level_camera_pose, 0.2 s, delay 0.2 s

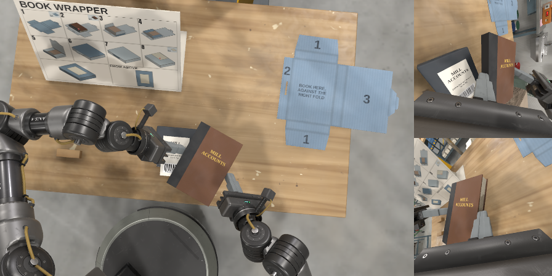R 58 1121 -17, -26 68 69, 88 47 -13, 0. L -78 1121 62, 70 70 -10, 54 -62 -57, 0. Base. Camera 1270, 0 100 8, 100 0 0
R515780246474568569588547487000 L480780266570570490554438443000 B500500500

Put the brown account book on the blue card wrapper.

R514780246473567569587547488000 L481780265571570489553437443000 B500500472
